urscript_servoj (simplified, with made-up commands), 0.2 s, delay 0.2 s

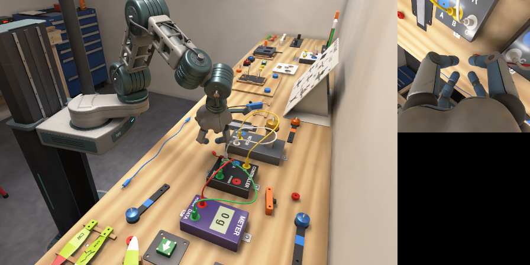R joints -24 58 27 99 -43 68 121, 528 3 77, -14 40 -91, -46 -84 -30, 35, tips 0 -27 158, 27 0 157, 0 27 158, -27 0 157. Torso joints 576. Base. Camera 677 -719 570, -22 81 -55, 96 26 1
servoj([-0.4263, 1.0059, 0.4792, 1.7311, -0.7539, 1.1833, 2.1134])
rq_move(199)
set_thumb([0.000, -0.027, 0.158])
set_index([0.027, 0.000, 0.157])
set_middle([0.000, 0.027, 0.158])
set_ring([-0.027, 0.000, 0.157])
set_torso([0.576])
set_base([0.000, 0.000, 0.0000])

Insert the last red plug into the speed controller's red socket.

servoj([-0.4378, 0.9895, 0.5105, 1.6861, -0.6658, 1.1990, 1.9925])
rq_move(212)
set_thumb([0.000, -0.025, 0.157])
set_index([0.024, 0.000, 0.156])
set_middle([0.000, 0.024, 0.157])
set_ring([-0.024, 0.000, 0.156])
set_base([0.000, 0.000, 0.0001])
